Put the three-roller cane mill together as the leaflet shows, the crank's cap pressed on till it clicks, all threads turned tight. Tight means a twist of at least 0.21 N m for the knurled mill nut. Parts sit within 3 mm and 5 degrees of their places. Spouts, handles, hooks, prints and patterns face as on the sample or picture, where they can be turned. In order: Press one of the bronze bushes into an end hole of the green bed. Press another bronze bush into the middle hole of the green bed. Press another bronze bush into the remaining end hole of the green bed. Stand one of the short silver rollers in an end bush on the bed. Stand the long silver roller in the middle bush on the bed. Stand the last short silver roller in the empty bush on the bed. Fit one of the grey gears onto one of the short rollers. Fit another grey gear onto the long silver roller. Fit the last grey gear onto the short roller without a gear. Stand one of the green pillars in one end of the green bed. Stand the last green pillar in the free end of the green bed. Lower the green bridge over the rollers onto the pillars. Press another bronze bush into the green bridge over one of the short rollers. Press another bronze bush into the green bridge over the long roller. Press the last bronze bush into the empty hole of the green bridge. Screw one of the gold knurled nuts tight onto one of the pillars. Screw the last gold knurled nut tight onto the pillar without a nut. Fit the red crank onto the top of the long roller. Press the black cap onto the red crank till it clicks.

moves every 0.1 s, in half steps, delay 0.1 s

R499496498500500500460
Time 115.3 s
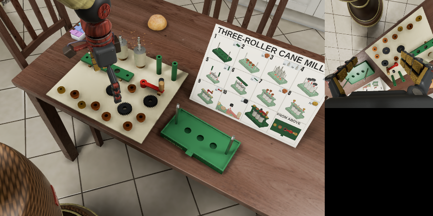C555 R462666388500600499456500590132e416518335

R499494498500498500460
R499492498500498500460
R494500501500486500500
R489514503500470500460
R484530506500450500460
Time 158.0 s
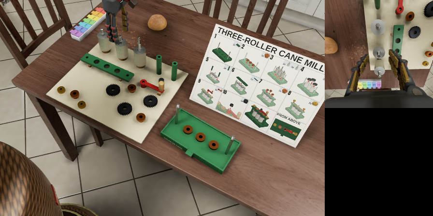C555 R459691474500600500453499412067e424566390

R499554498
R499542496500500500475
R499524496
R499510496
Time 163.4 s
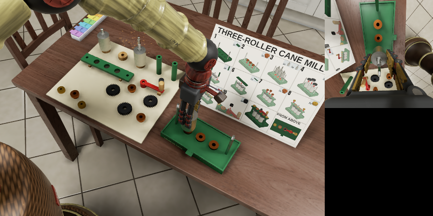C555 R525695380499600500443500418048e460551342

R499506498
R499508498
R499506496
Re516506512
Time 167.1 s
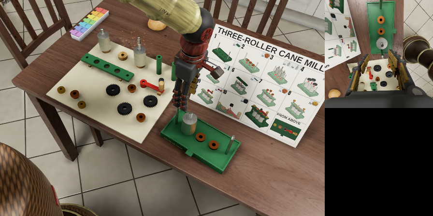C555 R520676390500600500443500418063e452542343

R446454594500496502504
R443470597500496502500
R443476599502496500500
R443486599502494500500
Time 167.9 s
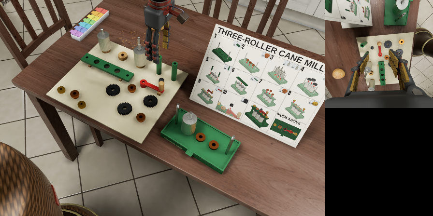C555 R497667430500600499448499415067e439542360

R443504599
R446504594502496500500
R450508586502496500500
R458510570
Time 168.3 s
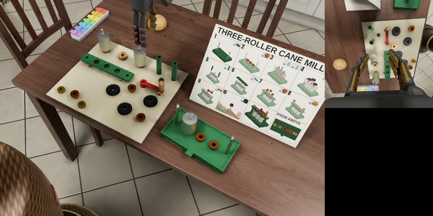C555 R487669448500600499450499413067e435549372

R466510553502498500500
R477510535502498500500
R484512525
R490514514
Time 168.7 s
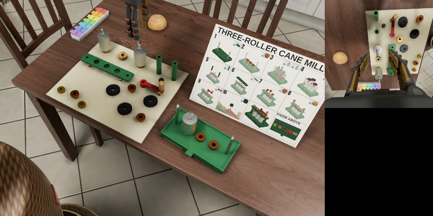C555 R480672461500600499452499412067e432555379

R494512507
R496508501
R499504498
hold
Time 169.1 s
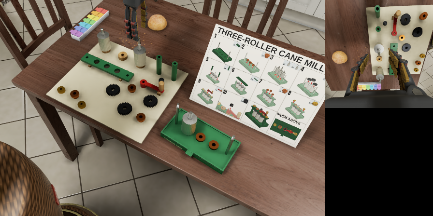C555 R479675463499600499452499412067e432558381

hold
hold
R499500498
R497510497
R497530495
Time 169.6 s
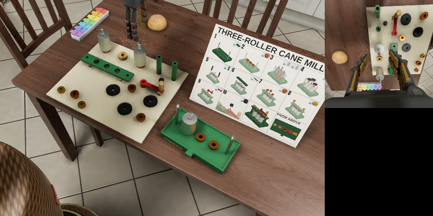C555 R479676463499600500452499412067e432558381

R499548496
R499562496
R500566498
R499566498
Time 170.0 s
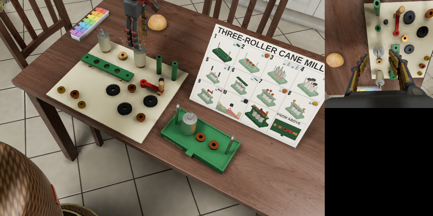C555 R479687463499600499452499412067e433563383

R499564498
R497556495
R499546496502498499475
R500524498
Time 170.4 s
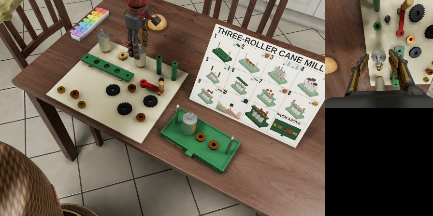C555 R479700463499600499452499412067e435571386

R499510498
hold
R499498498
hold
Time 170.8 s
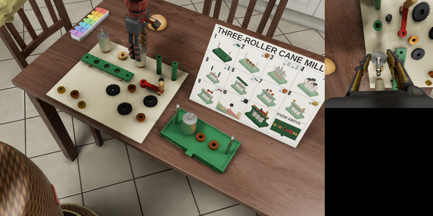C555 R479702463500600500453500412049e435573387

hold
hold
R499490498500500500492
R499484498
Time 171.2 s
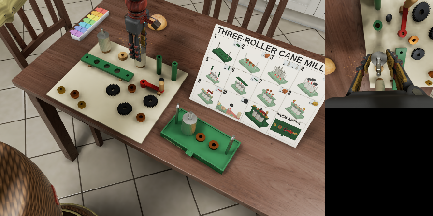C555 R479702463500600500453500412049e435573387

R499472498
R500458498
R499444496
R502432492
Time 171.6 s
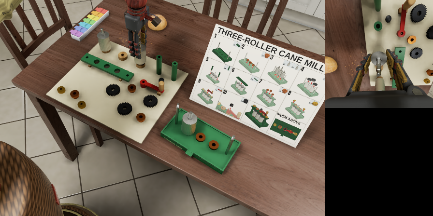C555 R479699463500600500453500412048e435570386

R509414482500502500500
R520402470
R532406446
R543424426500502502500
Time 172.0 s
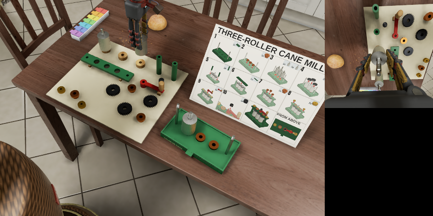C555 R482682459500600500452500412048e434560381

R553446410500504502500
R558462405498504500500
R561472402498504500500
R559474401
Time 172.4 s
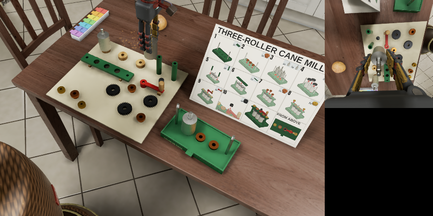C555 R492673442499600500450500413048e437550370

R560472399500504500500
R560470399
R562470400499504498500
R562472400498504500500
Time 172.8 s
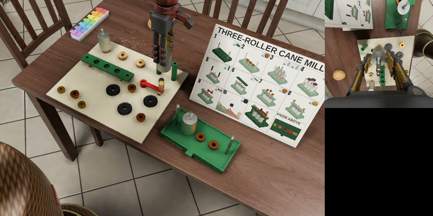C555 R505668422499600501449500414048e442543359

R560474399498504500500
R560472399500504500500
R560474399
R561472402500504500500
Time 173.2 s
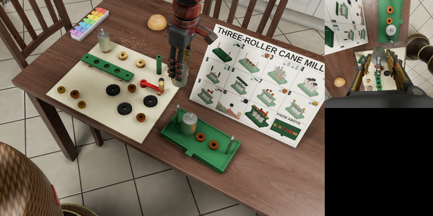C555 R517664402499600501446500416048e446539348

R559474403498504500500
R558478407499504498500
R549498417
R540522430500502500500
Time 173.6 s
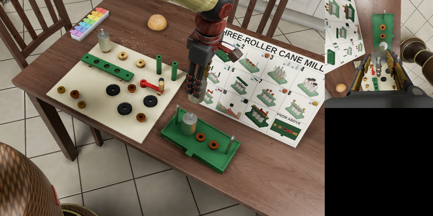C555 R529660384500600501444500417048e450537338

R530556446500502500500
R527578459
R515596471
R509598482
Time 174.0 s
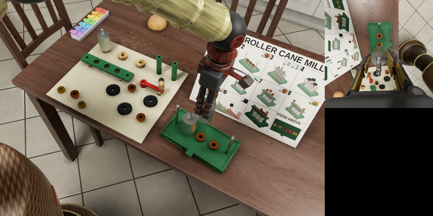C555 R536673373499600501443500418048e457542335

R500588490
R499570494
R499546498
R499528498
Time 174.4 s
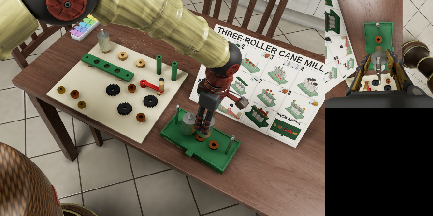C555 R537691372500600500443500418048e464551337

R498510500500502500500
R499502498
hold
hold
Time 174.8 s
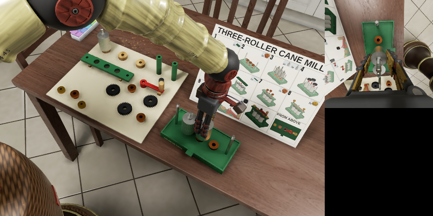C555 R537694372499600500443500418048e465554337

hold
R498496501
R495498503
R493504504
R491506504
R491508502
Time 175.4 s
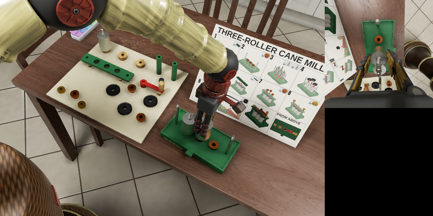C555 R536695372500600500443500418048e466555338

R496506499
R499502498
R499498498
R499496498
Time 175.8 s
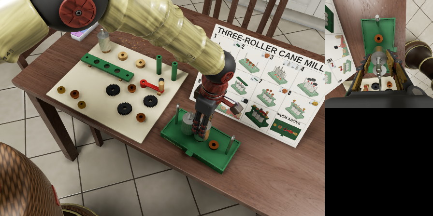C555 R535698373500600500443500418048e466556339

hold
hold
R499496498
R499500498
R499506498
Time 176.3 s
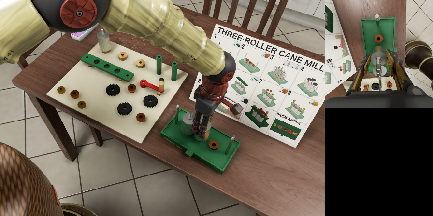C555 R535698373500600500443500418048e466556339

R499510498
R499506498
R499500498
hold
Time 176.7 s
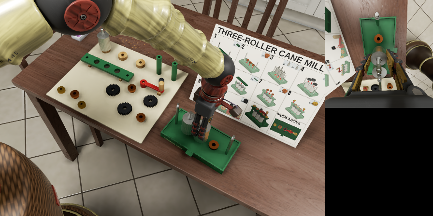C555 R535700373499600500443500418048e467558339

hold
R499500498500500500514
R499498498
hold
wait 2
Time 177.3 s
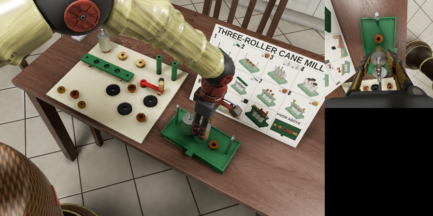C555 R535700373499600500443500418050e467558339

hold
hold
hold
R499488498
R498478500
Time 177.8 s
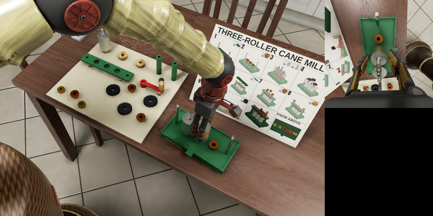C555 R535701373499600500443500418063e467558339

R498452501
R492430506
R481406518
R467396533
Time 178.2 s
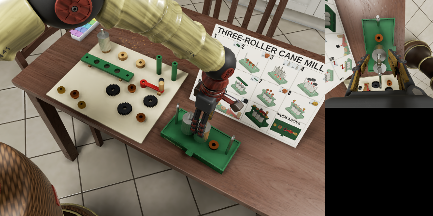C555 R535693374500600500443500418063e464553338

R453402550500498500500
R442418566
R431440578500496502500
R428454583
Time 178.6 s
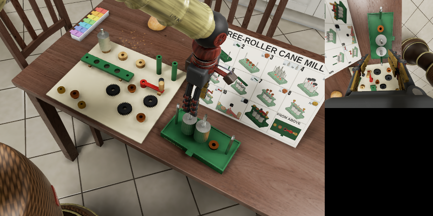C555 R526674383500600500443500418063e453542340

R423468586
R421474588502498500504
R418484589502496500500
R420490589
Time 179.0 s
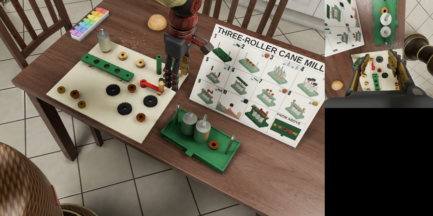C555 R514668399500600500444500417063e444537346

R420496589500496502500
R422500590
R420504589
R421508588502498500500
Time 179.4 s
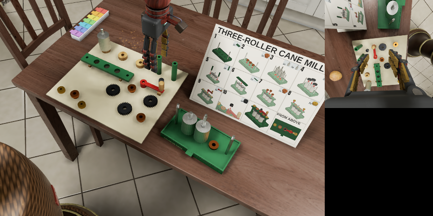C555 R496667420500600499447499415067e436538355

R421510588502496500500
R421510588
R421510588502496500500
R421512588
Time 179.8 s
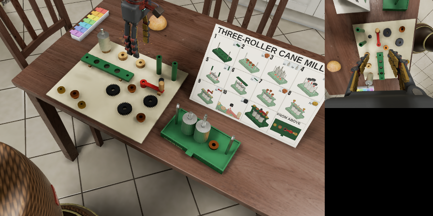C555 R480669438500600499448499415067e430542365

R421512588
R421514588501498502500
R423514588501496502500
R423516588
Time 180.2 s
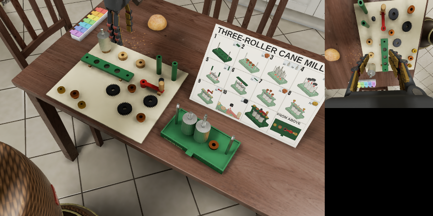C555 R464672456500600499449499414067e423548376

R424518584502498500500
R429518579502498500500
R439520565502498500500
R452518554
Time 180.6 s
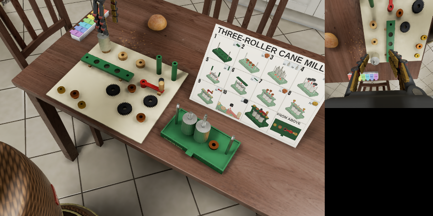C555 R449677474500600498451499413067e417557387

R464514536502498500500
R475512525
R484512515
R490512508
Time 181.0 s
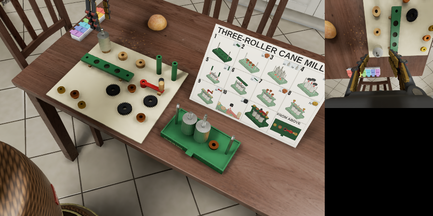C555 R441681483500600499452499412067e413564393

R495508503
R498502500
hold
hold
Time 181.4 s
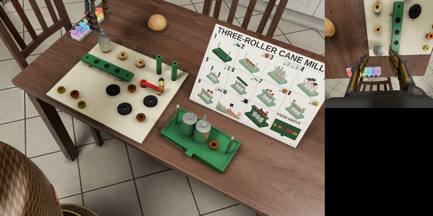C555 R440683485500600499452499412067e413567394

hold
R499502498
R499510498
R499528498
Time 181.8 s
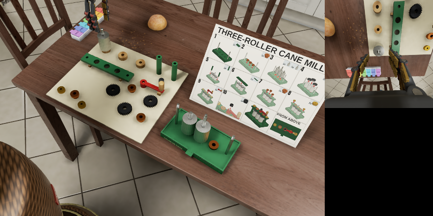C555 R440684485500600499452499412067e413567394

R500544498
R499560496
R499562496
R499554496
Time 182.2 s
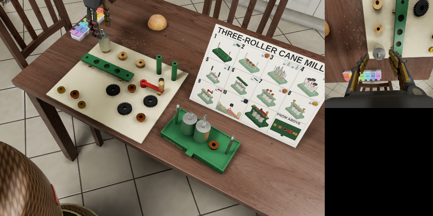C555 R440694485499600499452499412067e414572396

R499540498502498499475
R499522498
R499510496
hold
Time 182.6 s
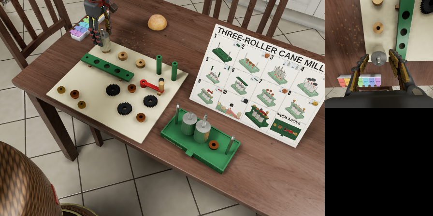C555 R440703485500600499453500412066e414577398

hold
hold
hold
hold
